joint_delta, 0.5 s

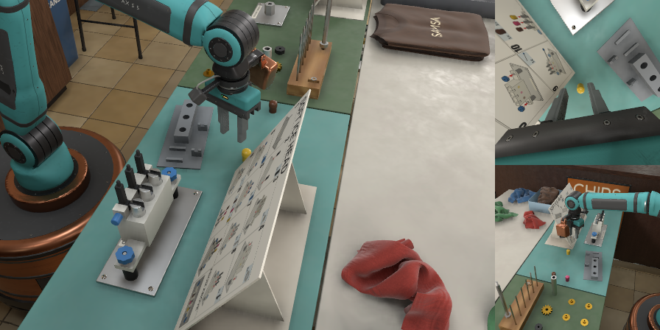R joints 4 10 92 0 78 -77, 753 -51 921, 0 -1 -100, -96 29 0, 38. Camera 1051 -753 1572, -25 67 -70, 93 36 0

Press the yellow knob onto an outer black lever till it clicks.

R463521533504446309500
